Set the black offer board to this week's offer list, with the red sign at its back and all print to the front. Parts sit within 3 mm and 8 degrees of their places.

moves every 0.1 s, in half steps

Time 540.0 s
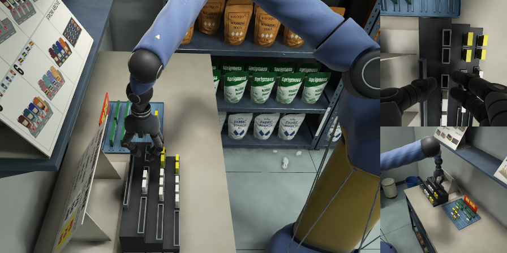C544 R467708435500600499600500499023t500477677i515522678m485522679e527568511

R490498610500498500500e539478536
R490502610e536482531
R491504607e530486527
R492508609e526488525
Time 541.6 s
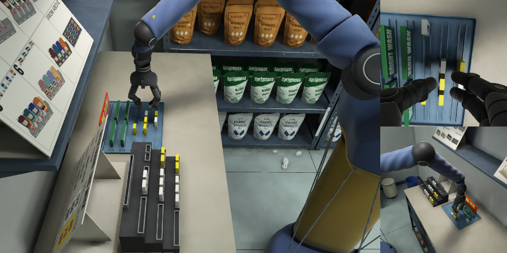C544 R459729520500600500600500502023t500477677i515522678m485522679e544568530

R500540520
R502530506
R502514499
hold
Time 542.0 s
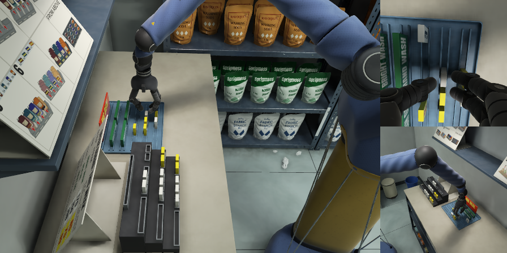C544 R459736524500600500600500501023t500477677i515522678m485522679e542572530

hold
hold
hold
hold
R501498494
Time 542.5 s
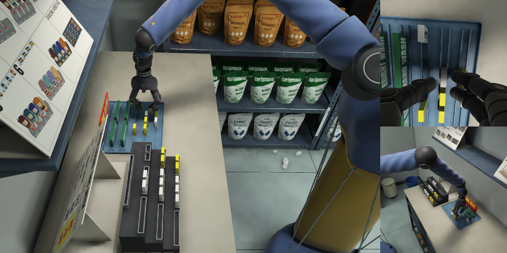C544 R459736524499600500600501501023t500477677i515522678m485522679e542572530

R500498493
hold
hold
hold
R503512498
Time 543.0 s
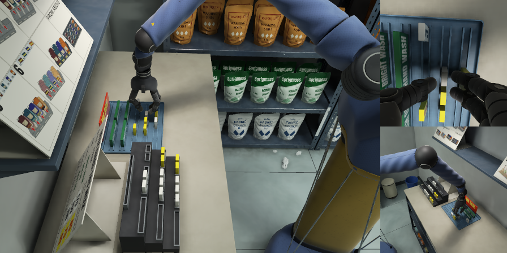C544 R459736523499600500600501501023t500477677i515522678m485522679e541572530

R503528498
R503530498
R502520499
hold
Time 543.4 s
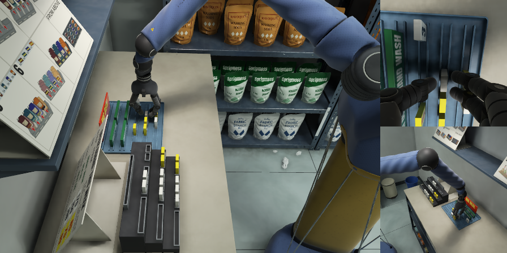C544 R459742523500600500600500501023t500477677i515522678m485522679e539576530

hold
hold
hold
R500498497t500505500i500495500m500494500
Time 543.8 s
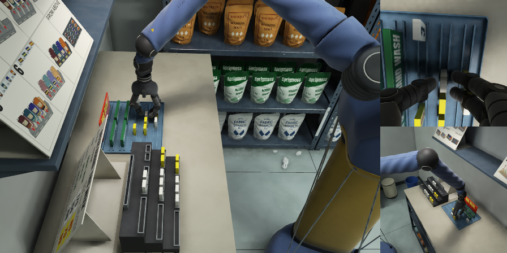C544 R459742523499600500600501501023t500477677i515522678m485522679e539576530

Ri500494500
Rt500505500i500494500m500493500
Rt500505500i500494500m500493500
Rt500505500i500494500m500493500
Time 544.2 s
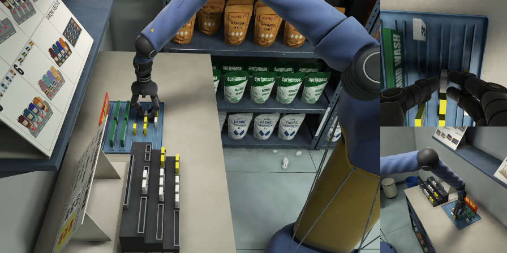C544 R459743523499600500600501501010t500483677i515515679m485515679e539576529

Rt500501499i500498499m500498499
Rt500504498i500497498m500496498
Rt500507497i500495498m500494497
R502494499t500509497i500494498m500493497
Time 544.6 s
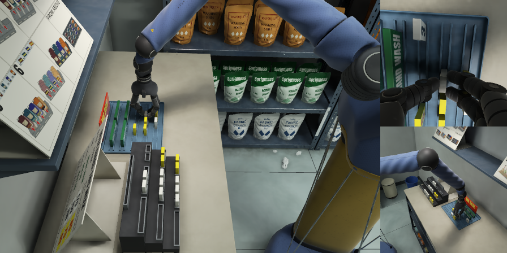C544 R459743523499600500600501501009t500483677i515514678m485514679e539576529

R503476498
R504452495e508486501
R505424484500502503500e521470504
R506408465498502504500e528460504
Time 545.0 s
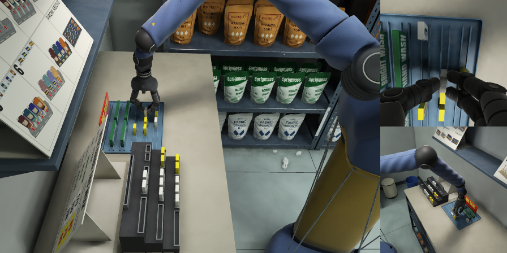C544 R459734522499600500600501501008t500484677i515514678m485513679e543570531

R511408442496500505500e527460502
R512422423496500505500e523466500
R513434408498500507500e517476500
R514446402496500508500e512484499
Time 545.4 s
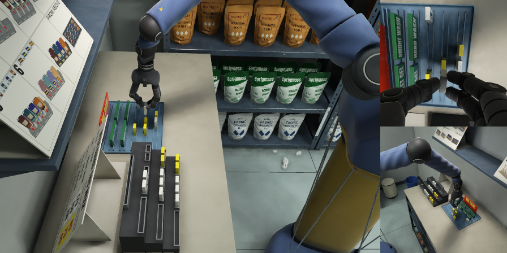C544 R461717507494600499600506500008t500484677i515514678m485513679e551561532

R516454395495500506500e507490500
R516460395493500508500
R517464390494500509500
R519468388494500509500
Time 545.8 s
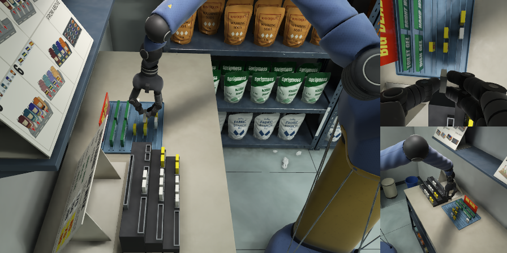C544 R464709485487599495599513500008t500484677i515514678m485513679e554557532

R519476388494500509500
R517480387494500509500e477518492
R517486387496500508500e467524490
R519492388495500506500
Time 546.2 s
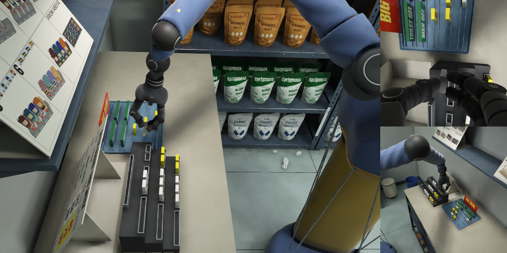C544 R467705462481598493598519499008t500484677i515514678m485513679e551559530

R519496386495500506500
R519498388495500506500
R517500397496500505500
R516502405496500505500
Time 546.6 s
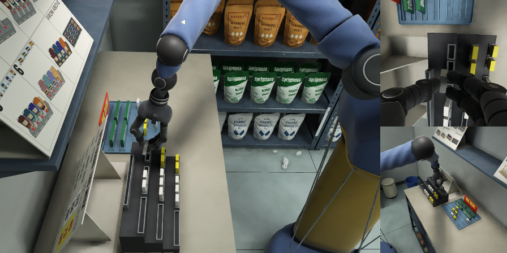C544 R470705439476597490597524499008t500484677i515514678m485513679e542563524

R512506423
R511512444
R507520470
R505524486e480526493
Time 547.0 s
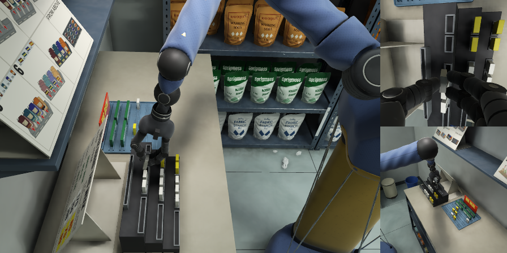C544 R471708427475596489597525498008t500484677i515514678m485513679e534567519

R503514500
hold
hold
hold
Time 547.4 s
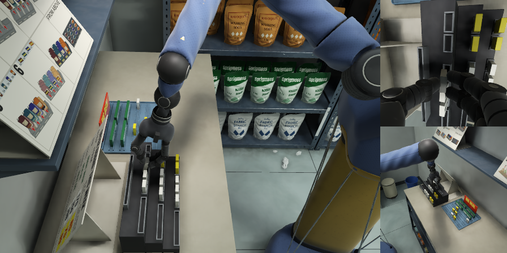C544 R471710426475596489597525498008t500484677i515514678m485513679e533569519

hold
R502498499
R503498500
hold
R504498502
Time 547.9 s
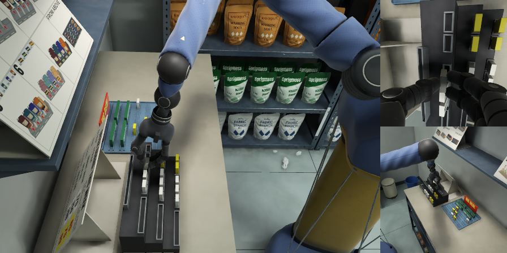C544 R471710427475596489597525498008t500484677i515514678m485513679e533569519

hold
hold
hold
R503506500501498504500
R506514501502498506500
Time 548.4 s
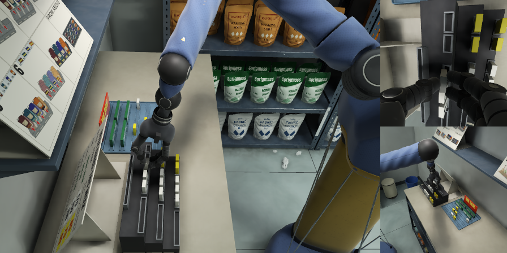C544 R471712427474596489596526499008t500484677i515514678m485513679e533569519

R507510502
R508502504
R508498507
R506498505502500499500
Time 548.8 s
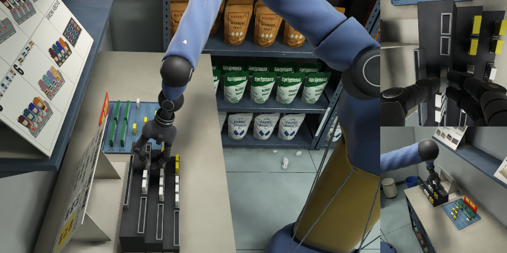C544 R472713428473596490596527500008t500484677i515514678m485513679e533569519

R500500503503498490500
R492502499506498481500
R488504494509498476500
R487506492512498476500
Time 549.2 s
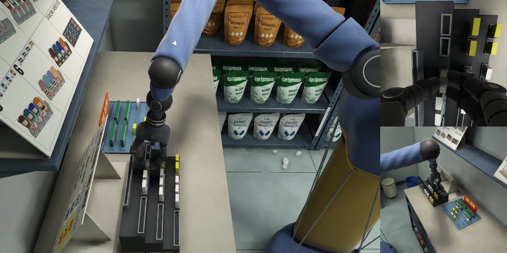C544 R471714427486599494599514502008t500484677i515514679m485513679e529570515

R488506491512500479500
R492504493509500486500
R498500497506500491500
hold
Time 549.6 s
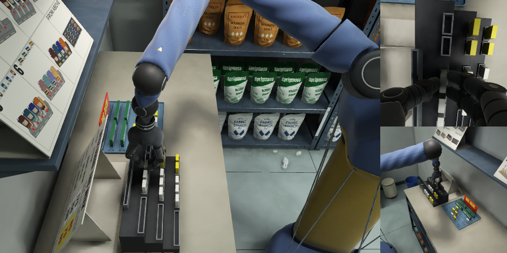C544 R469715426496600499600504503008t500484677i515514678m485514679e523574509

hold
hold
hold
hold
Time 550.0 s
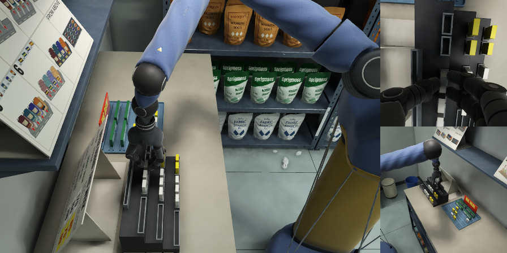C544 R469715426496600499600504503008t500484677i515514678m485514679e522574508

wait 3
Rt500504499i500497499m500497499
R504496502t500501500i500499500m500499500
Rt500499500i500502500m500502500
Rt500497500i500503500m500503500
Rt500496500i500504500m500504500
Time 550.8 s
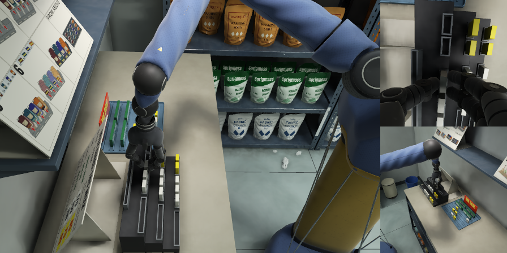C544 R469715427496600499600504503012t500482677i515516679m485516679e523574508

Rt500494500i500506500m500507500
Rt500496499
Rm500503499
hold
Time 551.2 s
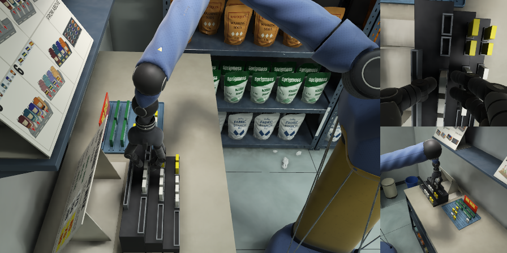C544 R469715427496600499600504503023t500477676i515522679m485521678e523574508

hold
R503488500
R501472502
R503464510
R504468525
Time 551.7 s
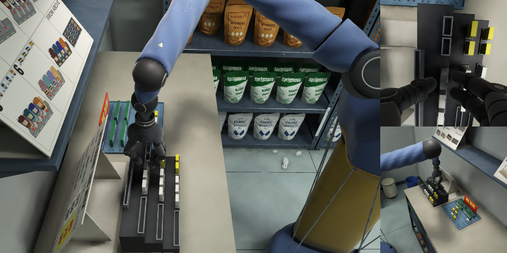C544 R469711427496600499600504503023t500476676i515522679m485521678e524572509

R503484548
R502500576e528488531
R502512596
R501516604
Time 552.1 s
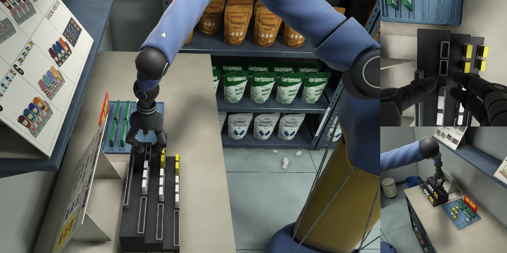C544 R469711441496600499600504503023t500476676i515522679m485521678e531567516

R502518606502502499500
R502518609
R502518606
R502518606502500499500e525498526
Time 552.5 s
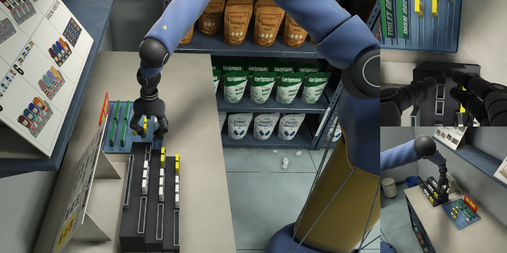C544 R470715464497600500600503502023t500476676i515522679m485521678e539562522

R503520608
R502520609502502499500
R501518607502502499500
R501518604
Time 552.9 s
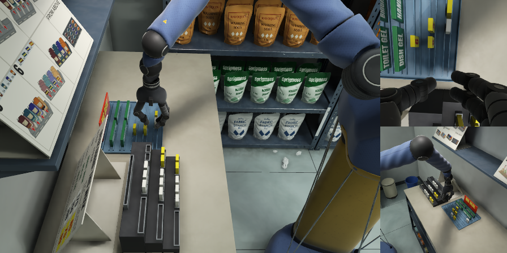C544 R470720486499600500600501501023t500476676i515522679m485522678e545561527

R501518604502500499500e512512519
R502520606
R501522602
R502524599500502500500
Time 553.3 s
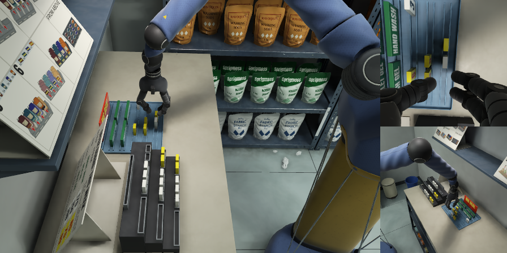C544 R470725509500600500600500501023t500476676i515522679m485522678e549562531

R503530580
R501538562
R501540534503500500500e478540504
R501534512
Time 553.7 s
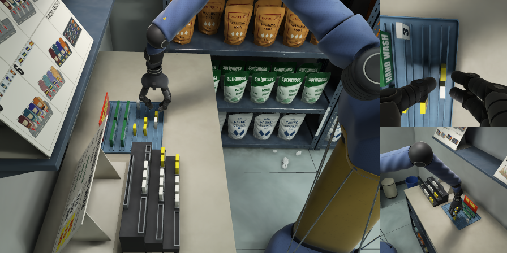C544 R470733523500600500600500500023t500476676i515522679m485522678e549566533

R503522500
R502508496
hold
hold
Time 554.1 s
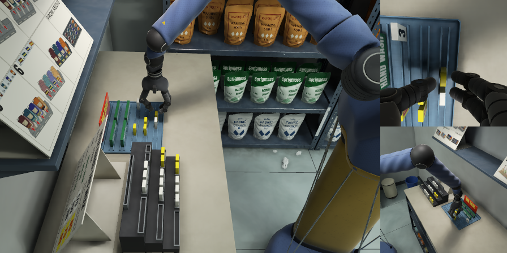C544 R470736523500600501600500500023t500476676i515522679m485522678e547568533

hold
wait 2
R501498494
hold
hold
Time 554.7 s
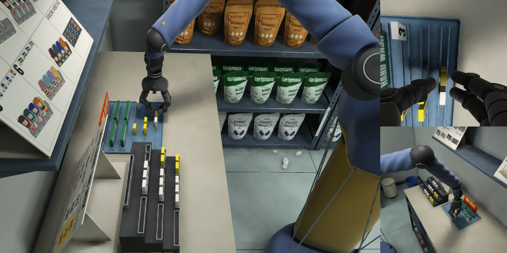C544 R470737523500600501600500500023t500476676i515522679m485522678e547568533

R500496497
hold
R500500497
R502514499500498500500
R500526500498498501500
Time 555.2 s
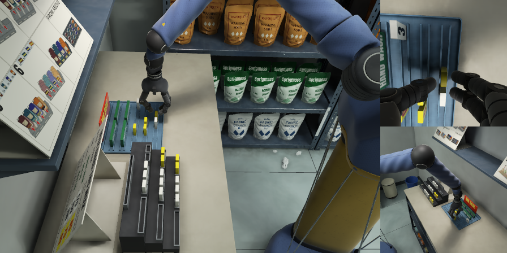C544 R470739523500600501600500501023t500476676i515522679m485522678e546569533

R500528500
R502520499
hold
R502500496
